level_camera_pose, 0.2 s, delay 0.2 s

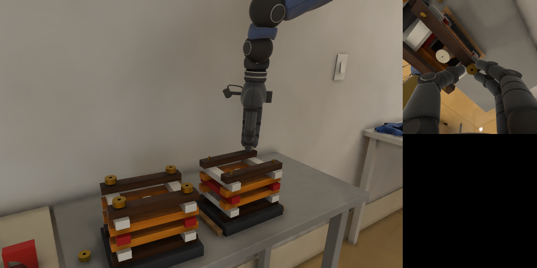R 147 273 779, -1 100 0, 22 0 98, 21, tips 0 -22 176, 15 21 178, -15 21 178. Base. Camera 456, 1 31 95, 100 -2 0
R537568445499600500522500598021t500500500i500500500m500500500 B500500500

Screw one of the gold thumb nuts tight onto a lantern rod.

R537569445499600500493500600000t500523490i500482493m500481493
